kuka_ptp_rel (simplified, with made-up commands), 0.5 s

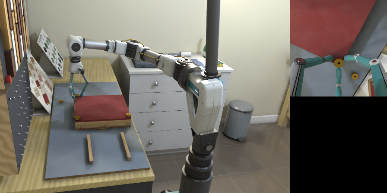R joints 102 64 -84 74 -91 99 -165, 605 -440 79, 0 0 -100, 100 -7 0, 34, tips 0 -23 200, 20 12 200, -20 12 199. Torso joints 239. Base. Camera 617 1049 784, -24 -87 -43, -97 24 7

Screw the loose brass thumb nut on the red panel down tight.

GRIP(19.0)
SET_thumb({thumb_x 0.0, thumb_y 9.7, thumb_z -0.2})
SET_index({index_x -7.2, index_y -3.8, index_z -0.1})
SET_middle({middle_x 5.9, middle_y -3.6, middle_z -0.1})
